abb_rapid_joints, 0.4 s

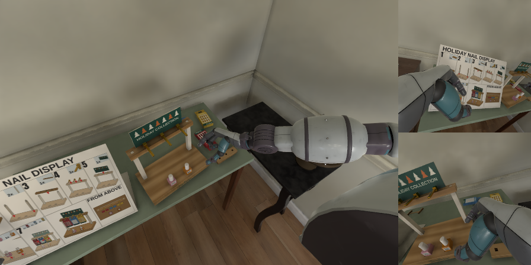R joints 41 75 -64 120 40 -12 84, 519 -214 888, -1 75 -67, 100 -4 -5, 48, tips 22 11 153, 22 105 155, 9 54 92. L joints -44 44 42 124 108 -43 0, 344 428 963, 11 -76 -64, -99 -13 -1, 15, tips 22 -33 153, 23 -84 155, 9 -54 93. Torso joints 537. Base. Camera 140 -30 1511, 60 -25 -76, -38 -92 0
T_ROB_R: MoveAbsJ [40.6,74.9,-64.5,119.9,39.8,-12.0,84.3], vmax, fine, tool0;
T_ROB_R: g_MoveTo 48.4;
T_ROB_R: Set_thumb [22.0,10.7,152.8];
T_ROB_R: Set_index [21.6,104.9,154.6];
T_ROB_R: Set_middle [8.8,54.1,92.4];
T_ROB_L: MoveAbsJ [-44.2,44.0,41.9,124.4,107.9,-43.3,0.1], vmax, fine, tool0;
T_ROB_L: g_MoveTo 15.2;
T_ROB_L: Set_thumb [21.6,-33.2,152.9];
T_ROB_L: Set_index [23.3,-83.6,154.8];
T_ROB_L: Set_middle [8.8,-54.1,92.5];
Set_torso [537.1];
Set_base [0.0,0.0,0.0];

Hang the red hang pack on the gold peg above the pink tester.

T_ROB_R: MoveAbsJ [21.6,73.6,-46.5,121.7,12.6,-19.3,111.7], vmax, fine, tool0;
T_ROB_R: Set_thumb [21.9,10.7,152.8];
T_ROB_R: Set_index [21.6,105.1,154.6];
T_ROB_R: Set_middle [8.8,54.3,92.0];
T_ROB_L: MoveAbsJ [-44.2,44.1,41.8,124.4,107.8,-43.2,0.1], vmax, fine, tool0;
T_ROB_L: g_MoveTo 15.1;
T_ROB_L: Set_thumb [20.8,-33.1,152.9];
T_ROB_L: Set_index [22.8,-82.8,154.1];
T_ROB_L: Set_middle [8.0,-54.2,92.9];
Set_base [-0.1,0.0,0.0];
